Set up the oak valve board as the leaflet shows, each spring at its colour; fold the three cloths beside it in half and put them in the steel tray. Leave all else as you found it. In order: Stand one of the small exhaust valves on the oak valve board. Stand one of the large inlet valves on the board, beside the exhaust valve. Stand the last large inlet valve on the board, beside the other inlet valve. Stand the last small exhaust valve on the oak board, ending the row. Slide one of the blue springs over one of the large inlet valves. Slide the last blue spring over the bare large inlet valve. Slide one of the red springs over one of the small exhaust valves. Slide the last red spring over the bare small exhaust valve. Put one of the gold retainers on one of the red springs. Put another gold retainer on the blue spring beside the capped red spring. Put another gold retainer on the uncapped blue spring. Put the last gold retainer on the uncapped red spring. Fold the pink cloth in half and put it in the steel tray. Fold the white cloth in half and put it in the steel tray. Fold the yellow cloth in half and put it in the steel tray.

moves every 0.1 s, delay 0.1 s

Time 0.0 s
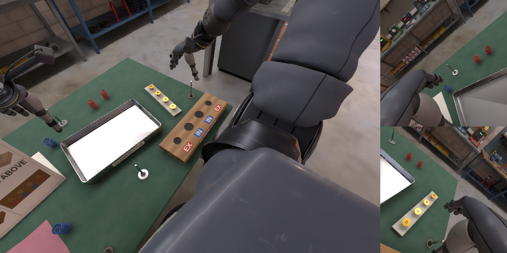C556 R493596372500600500420500559096t515488623i521606624m504606625r487607622l472604602e554490324 L402585308500600500581500441096t515512623i521394624m504394625r487393622l472396602e388557222 E446556

hold
E508499
E530496
E561493
E594489
E621486
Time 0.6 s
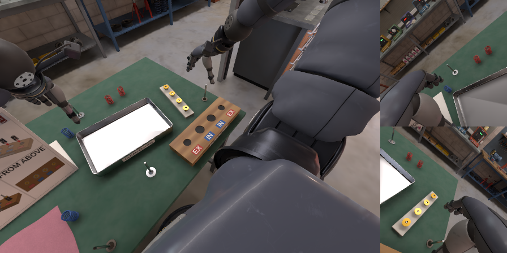C555 R524597369500600500434500575096t515488623i521606624m504606625r487607622l472604602e574491309 L421586326500600500566500425096t515512623i521394624m504394625r487393622l472396602e389558246 E459555

E639483
E646482
E642483
E626485
E599488
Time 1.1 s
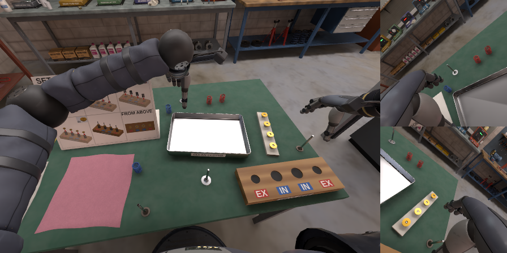C550 R615599313500600500503500600096t515488623i521606624m504606625r487607622l472604602e610493235 L511588352500600500497500400096t515512623i521394624m504394625r487393622l472396602e432560315 E502550

E565492
hold
hold
hold
hold
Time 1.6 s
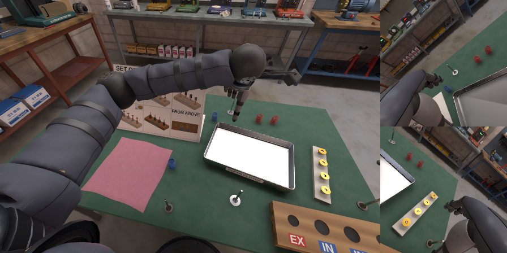C548 R631600284500600500526500597096t515488623i521606624m504606625r487607622l472604602e609493209 L538589346500600500474500403096t515512623i521394624m504394625r487393622l472396602e453560327 E515548

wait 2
L499500499
L493500497
L485500494
L476500490
L469500486
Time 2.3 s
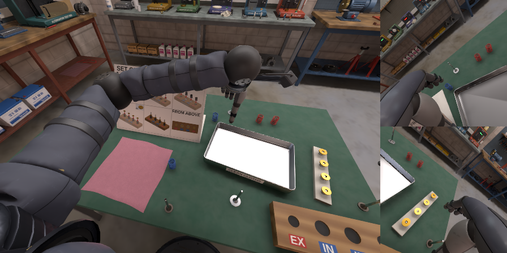C548 R631600284500600500526500597096t515488623i521606624m504606625r487607622l472604602e609494209 L531589342500600500474500403096t515512623i521394624m504394625r487393622l472396602e448561328 E515548

L464499484
L461499483e462495498
L460500482e459487496
L459500482e461490493
L459499484
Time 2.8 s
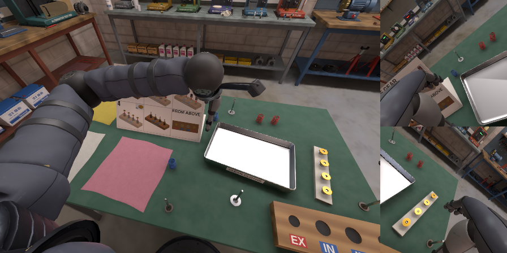C548 R631600284500600500526500597096t515488623i521606624m504606625r487607622l472604602e609493209 L511589334500600501474501403096t515512623i521394624m504394625r487393622l472396602e427559326 E515548

L459500487
L458500494499497500500
L457500500499495501500
L456500504500494501500
L456500506500493500500
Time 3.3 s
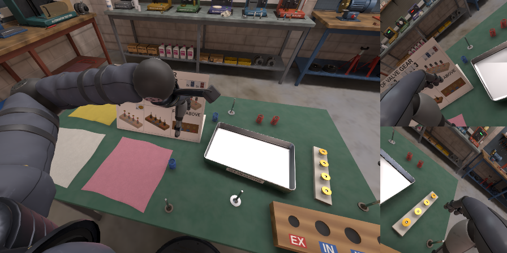C548 R631600284500600500526500597096t515488623i521606624m504606625r487607622l472604602e609494209 L488589331500600500480500402096t515512623i521394624m504394625r487393622l472396602e405560317 E515548

L457499507500493500500
L457500507500493501500
L456500507500493501500e462493467
L456500507500494500500
L456499507500494500500
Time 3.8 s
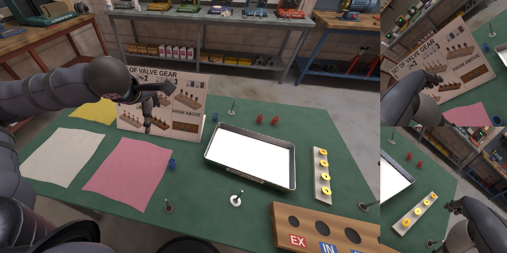C548 R631600284500600500526500597096t515488623i521606624m504606625r487607622l472604602e609494209 L464589335500600500493500400096t515512623i521394624m504394625r487393622l472396602e384559299 E515548

L456500506499493500500
L456500505500493500500
L456500504500493500500
L456500502500493500500
L456499501500493500500
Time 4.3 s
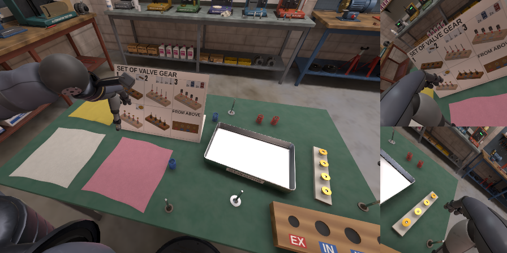C548 R631600284500600500526500597096t515488623i521606624m504606625r487607622l472604602e609494209 L437589337500600500507500400096t515512623i521394624m504394625r487393622l472396602e370555277 E515548

L456499501500493501500
L456500502500493501500
L456500502500494500500
L456500502500494500500
L456500501500493500500
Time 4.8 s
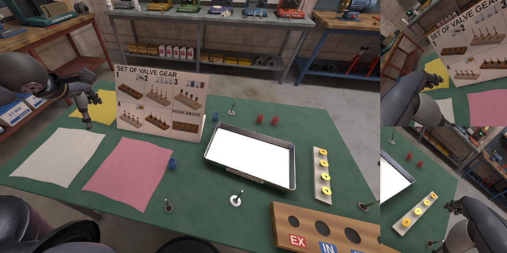C548 R631600284500600500526500597096t515488623i521606624m504606625r487607622l472604602e609494210 L413589338500600500520500402096t515512623i521394624m504394625r487393622l472396602e364550256 E515548

L456500501500493500500
L456500502501493500500
L457500502501493500500e500498479
L462500501500494501500e500500485
L468499501500495501500
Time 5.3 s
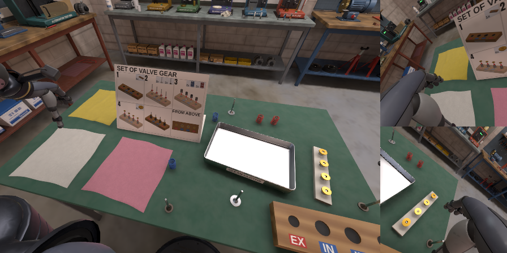C548 R631600284500600500526500597096t515488623i521606624m504606625r487607622l472604602e609494210 L392589339500600500531500405096t515512623i521394624m504394625r487393622l472396602e364548243 E515548

L476500501500496500500
L484500500
L493500500
hold
hold
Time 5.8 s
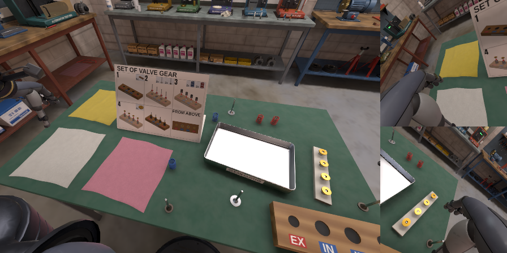C548 R631600284500600500526500597096t515488623i521606624m504606625r487607622l472604602e609494210 L385589339500600500534500406096t515512623i521394624m504394625r487393622l472396602e364547241 E515548

E498500
E484502
E458505
E425508
E394511
E370514
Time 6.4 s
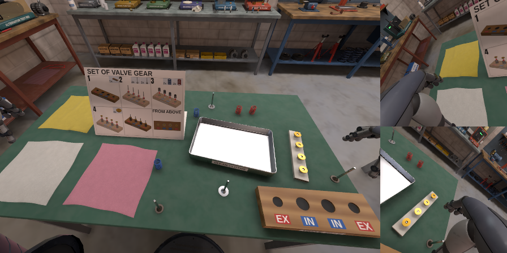C550 R611599318500600500499500600096t515488623i521606624m504606625r487607622l472604602e610493240 L359588305500600500558500418096t515512623i521394624m504394625r487393622l472396602e365547204 E500550

E358515
E358515
E370514
E394512
E427508
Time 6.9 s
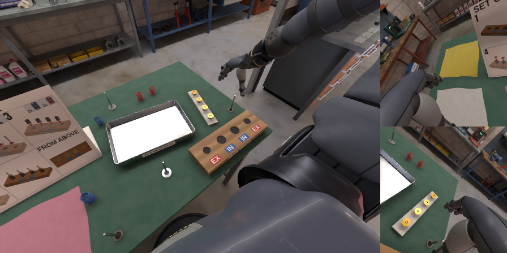C555 R516597371500600500430500571096t515488623i521606624m504606625r487607622l472604602e569491314 L343586186500600500598500482096t515512623i521394624m504394625r487393622l472396602e418545118 E455554

hold
hold
hold
hold
hold
hold
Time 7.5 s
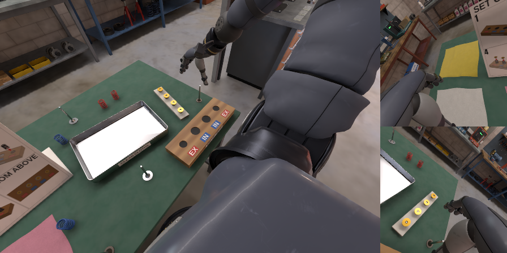C555 R502597372500600500423500564096t515488623i521606624m504606625r487607622l472604602e560491320 L348586171500600500600500491096t515512623i521394624m504394625r487393622l472396602e429544111 E450555

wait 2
Ri501500500r500494501l500499500
Ri502500500m501500500r500467498l502482507
Rm502500500r502438474l505451500
Rm502500500r502444453l507437475
Ri501500500r503468451l505456455
Rl503483458
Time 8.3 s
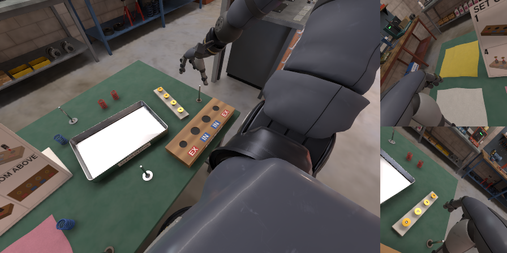C555 R502597372500600500423500564096t515488623i523606624m506606625r490540579l478539582e560491320 L348586171500600500600500491096t515512623i521394624m504394625r487393622l472396602e429544111 E450555

Rr500499491l500499479
Rr501500498l501500496
R500500500500499500500t500507501i500490501m500492500r500501496l501501498
R501502502500497500500t500512501i500485501m500488500r500501496
R503504504500495500500t500512501i500486500m500488500
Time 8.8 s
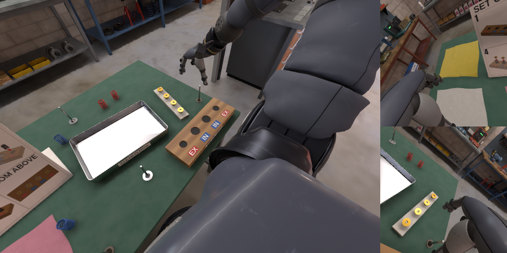C555 R502597372500600500422500563088t515494624i524596626m506599625r490540567l479539561e562492321 L348586171500600500600500491096t515512623i521394624m504394625r487393622l472396602e429544111 E450555

R504505505500492500500t500513500i500489500m500488500l500500499
R504506507500490500500t500513500i500488500m500488500
R505508508500489500500t500513500i500487500m500488500
R505508508500488500500t500512500i500489500m500488500
R505508508500487500500t500509500i500495500m500493500
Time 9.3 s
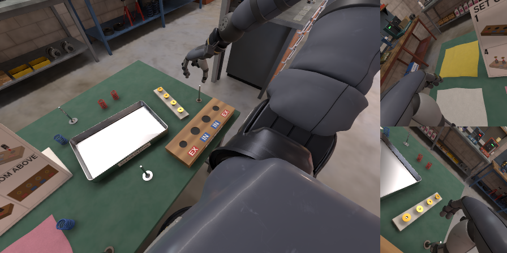C555 R505601376500600500412500547050t515513624i524577625m506581625r490540566l479539560e571502325 L348586171500600500600500491096t515512623i521394624m504394625r487393622l472396602e429544111 E450555

R505508509500487500500t500503500i500498500m500495500
R505508509500488500500t500502500i500499500m500496500
R504508508500488500500t500502500i500497500m500498500
R504508508500487500500t501513498i499492499m500493498r500501498l500500498
R505507508500488500500t500502500i500499500m500498500r500501500l500499500
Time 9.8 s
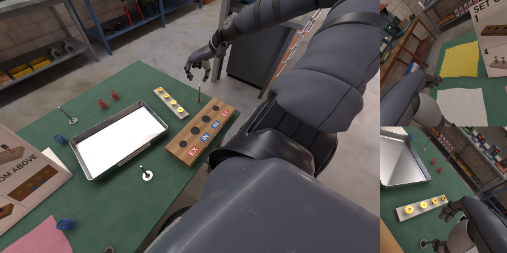C555 R508606381500600500402500522032t516524624i523570625m506572624r490540565l479539559e579516330 L348586171500600500600500491096t515512623i521394624m504394625r487393622l472396602e429544111 E450555

R505508508500488500500t500498500i500503500m500501500r500500501l500500501
R505508508500488500500m500503501r500500501l500500501
R505508509500487500500
R504507508500488500500t500499500
R504507507500490500500e502521507
